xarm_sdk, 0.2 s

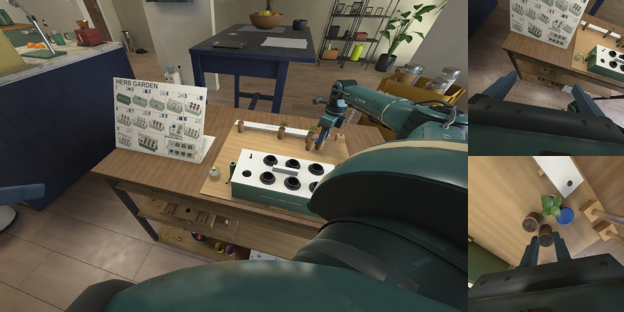R 360 -688 79, 0 0 -100, 15 -99 0, 29. L 429 149 319, 50 -51 -70, -71 -71 1, 110. Base. Head -35 44. Camera 97 -48 532, 59 -42 -69, -58 -82 0
right.set_servo_cartesian([360.4, -688.3, 78.6, 179.8, 0.0, 8.8])
right.set_gripper_position(222)
left.set_servo_cartesian([429.0, 148.6, 319.0, 179.4, -45.2, -44.6])
left.set_gripper_position(850)
base.move(0.0, 0.0, 0.0)
head.move(-35.1, 43.5)

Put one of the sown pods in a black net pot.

right.set_servo_cartesian([345.3, -659.5, 111.2, 179.8, 0.0, 6.0])
right.set_gripper_position(188)
left.set_servo_cartesian([428.8, 148.9, 319.1, 179.4, -45.2, -44.6])
base.move(0.0, 0.1, 0.0)
